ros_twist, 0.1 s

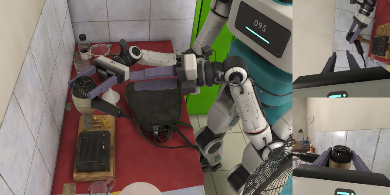R 678 -175 341, 90 42 10, 43 -90 -4, 79. L 560 -22 445, 80 -55 -23, -34 -10 -94, 42. Base. Camera 827 500 982, -35 -61 -72, -87 49 1

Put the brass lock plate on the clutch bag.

right_twist: {linear: {x: -0.091, y: -0.190, z: 0.040}, angular: {x: 0.00, y: 0.00, z: 0.00}}
right_gripper: {position: 0.071}
left_twist: {linear: {x: 0.000, y: 0.000, z: 0.000}, angular: {x: 0.00, y: 0.00, z: 0.00}}
left_gripper: {position: 0.042}
cmd_vel: {linear: {x: 0.000, y: 0.000}, angular: {z: 0.00}}
